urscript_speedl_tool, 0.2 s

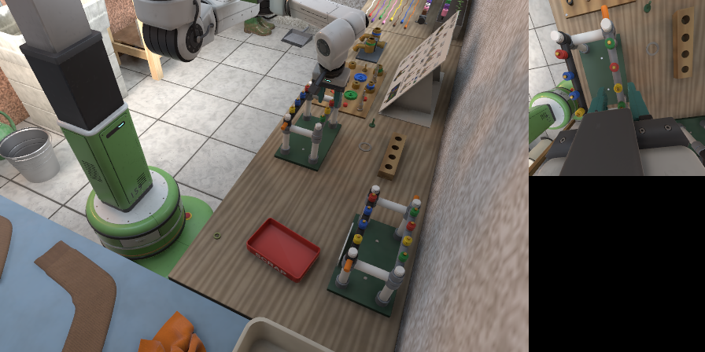R 200 627 890, 12 96 26, 90 0 -44, 39. Base. Camera 837, 1 74 68, 100 -1 0

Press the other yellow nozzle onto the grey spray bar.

speedl(in_tool([0.000, 0.000, 0.003, 0.00, 0.00, 0.00]), a=5)
rq_move(150)
set_base([0.000, 0.000, 0.00])
